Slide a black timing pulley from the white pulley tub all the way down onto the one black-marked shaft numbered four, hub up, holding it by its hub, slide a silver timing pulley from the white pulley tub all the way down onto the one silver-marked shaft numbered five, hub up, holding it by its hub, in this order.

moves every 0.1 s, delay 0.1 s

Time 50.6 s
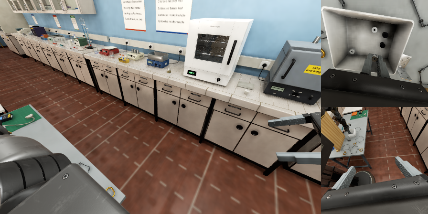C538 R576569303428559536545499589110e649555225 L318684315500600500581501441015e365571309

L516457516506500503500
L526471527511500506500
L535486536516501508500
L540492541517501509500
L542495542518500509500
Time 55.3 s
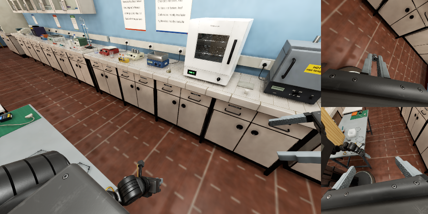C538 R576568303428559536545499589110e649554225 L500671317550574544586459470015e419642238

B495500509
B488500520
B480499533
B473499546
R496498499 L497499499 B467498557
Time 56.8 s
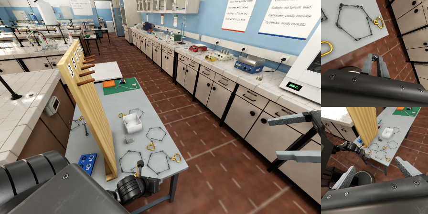C538 R576568303428559536545499589110e650554224 L500671317550574544586459470015e420642243

R502500500 B468498553
R502500500 B474498542
L502501501 B480499530
B488499519
R502501500 L502500500
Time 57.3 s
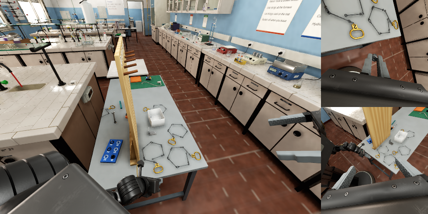C538 R576568303428559536545499589110e650554226 L500671317550574544586459470015e419642240

R503501500
hold
hold
hold
L498500500 B500500500
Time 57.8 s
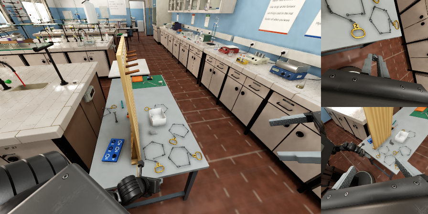C538 R576568303428559536545499589110e649554225 L500671317550574544586459470015e419642238

L492500501502500501500
L484501504503499502500
L471501506506498504500
L459502509509497506500
L448502511511496508500
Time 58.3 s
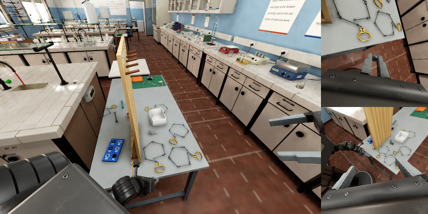C538 R576568303428559536545499589110e649554225 L490671319546573550589466469015e416639231

L440502513513496509500
L437501517513496509500
L437499520513495509500
L439496525512494507500
L442493528511494505500
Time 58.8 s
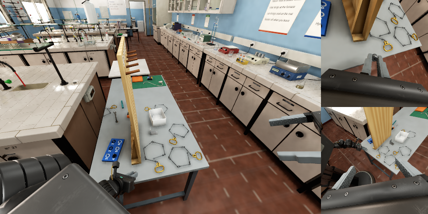C538 R576568303428559536545499589110e649554225 L460671328531567568595485471015e406629222

L446489533510495504500
L449487537509495503500
L455484542506495501500
L460482546503494499500
L467480549500495498500
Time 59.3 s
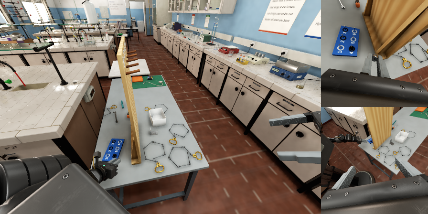C538 R576568303428559537545499589110e649554225 L439665344524559577597491477015e393624230

L473480552498495498500
L480481554494496498500
L485482554491497497500
L491487551486498498500
L496493546481498500500
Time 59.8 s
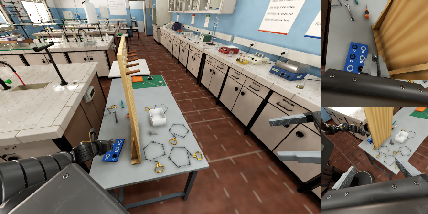C538 R576568303428559537545499589110e649554225 L428656369521564574598485484015e373614263

L498500535479499503500
L499505523478500505500
L499511513479502505500
L498512508479502506500e515468558
L496516503480503507500e520484546
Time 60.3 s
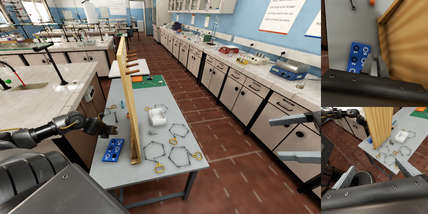C538 R576568303428559537545499589110e649554225 L427659383517586548598487489015e368589305

L495517499481504508500e523499537
L495521494481505508500e525511529
L496522491481506508500e527514527
L496522490482506508500e528512527
L496521491483506508500e528511525
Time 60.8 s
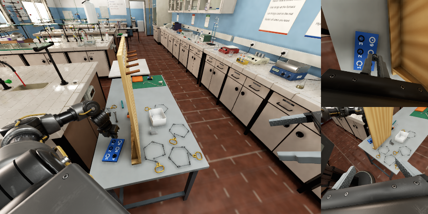C538 R576568303428559537545499589110e649554225 L424669381506599514599496483015e382590326

L497521493487504506500e524510520
L499521495491503504500e519507515
L499521497e511504509
L500518499498501501500e506501505
L499511499
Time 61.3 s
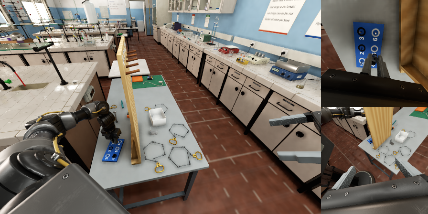C538 R576568303428559536545499589110e649554225 L423679378500600500598500479015e390592332

hold
hold
hold
L501505500501500500500
L501509500
L501513499e503501502
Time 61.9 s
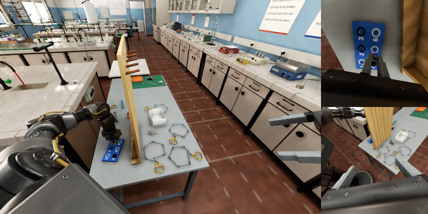C538 R576568303428559536545499589110e649554225 L423681378500600500598500479015e390593332

L500511500e502499502
L500509501
L500507500
L500505499
L500504499
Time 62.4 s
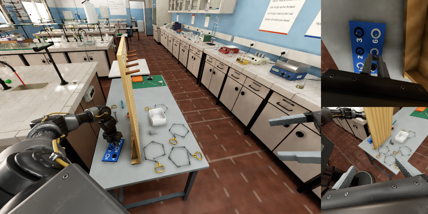C538 R576568303428559536545499589110e649554225 L423686378500600500598500479015e391594333

L500504500
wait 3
L500503500
hold
L500503501
hold
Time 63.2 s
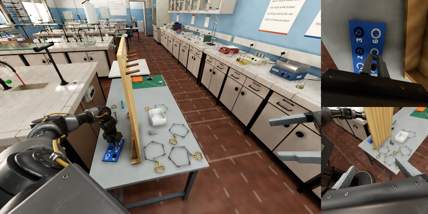C538 R576568303428559537545499589110e649554225 L423686379500600501598500479015e391594333

hold
L500501500
hold
hold
L500503500
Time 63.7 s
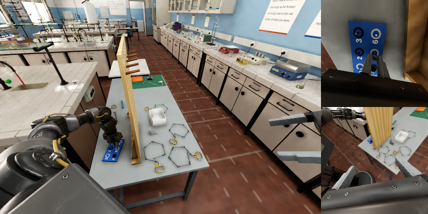C538 R576568303428559536545499589110e649554225 L423687379500600500598500479015e391594333

L500506500
L500509500
L500510499
L500510499
L500508500
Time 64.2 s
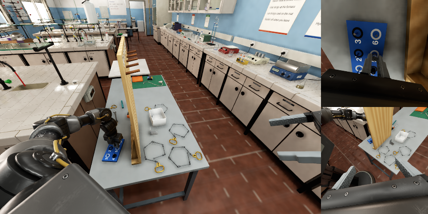C538 R576568303428559536545499589110e649554225 L423690379500600500598500479015e392596333

L500505500
L500503500
L500502500
hold
hold
hold
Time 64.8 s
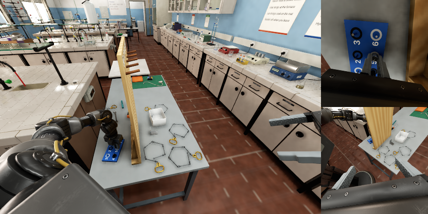C538 R576568303428559536545499589110e649554225 L423692379500600500598500479015e393597333

L500501500500500500513
hold
hold
hold
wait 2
L500497499
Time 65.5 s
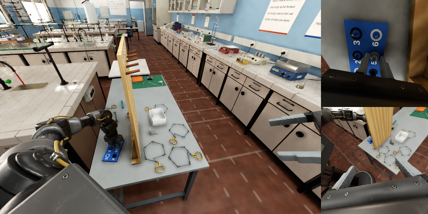C538 R576568303428559536545499589110e649554225 L423693379500600500598500479028e393597333

L500491499
L500482499
L501471498
L500468497503500501500
L501472496508500502500
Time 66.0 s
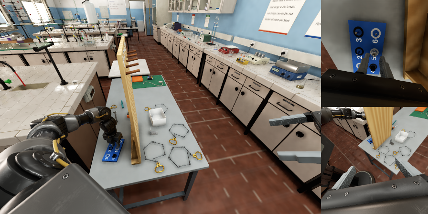C538 R576568303428559536545499589110e649554225 L424683378500600502598501479028e389592332

L500479494513500503500
L501482494517500504500
L501482493518500504500
L503482492518500504500
L502481491518500504500
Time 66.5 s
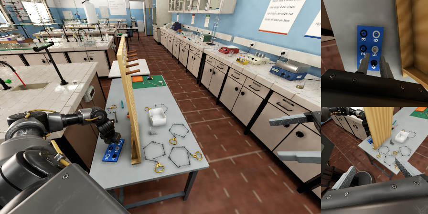C538 R576568303428559536545499589110e649554225 L424673375493596528597513481028e380582327

L502482491518500504500
L502482492517500503500
L502484493515500502500
L501487494512500502500
L501491495508500502500
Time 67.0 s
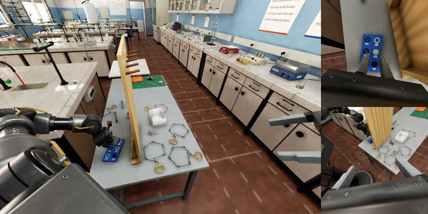C538 R576568303428559536545499589110e649554225 L425666371489585551597521485028e376577325

L501495498505500502500
hold
L500500500
hold
hold
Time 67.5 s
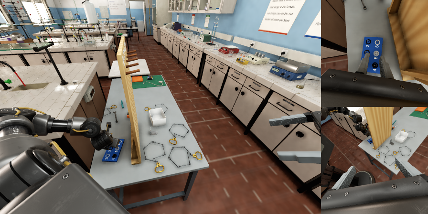C538 R576568303428559536545499589110e649554225 L425664370487582556596524487028e375577324

hold
hold
hold
hold
hold
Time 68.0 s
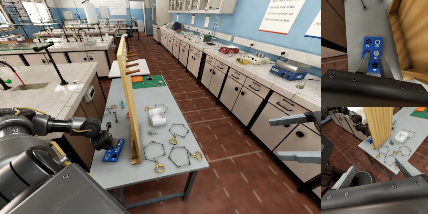C538 R576568303428559536545499589110e649554225 L425664370487582556596524487028e375577324

done
